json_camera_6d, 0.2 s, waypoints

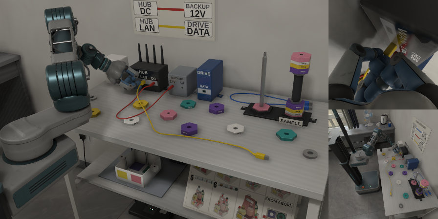R -108 -110 1502, 83 46 31, 54 -50 -68, 0, tips 0 -13 156, -23 0 88, 0 -18 117, 6 0 141. Base. Camera 1442, -7 -88 -47
{"arm": {"position": [-0.108, -0.110, 1.502], "rotation": [0.158, -0.730, 0.665, 0.537, -0.502, -0.678], "gripper": 0.000, "thumb": [0.000, -0.013, 0.156], "index": [-0.023, 0.000, 0.088], "middle": [0.000, -0.018, 0.117], "ring": [0.006, 0.000, 0.141]}, "base": [0.000, 0.000, 0.000]}

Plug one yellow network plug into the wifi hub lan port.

{"arm": {"position": [-0.105, -0.111, 1.505], "rotation": [0.160, -0.734, 0.660, 0.535, -0.497, -0.683], "gripper": 0.000, "thumb": [0.000, -0.011, 0.155], "index": [-0.024, 0.000, 0.097], "middle": [0.000, -0.024, 0.102], "ring": [0.015, 0.000, 0.138]}, "base": [0.000, 0.000, 0.000]}
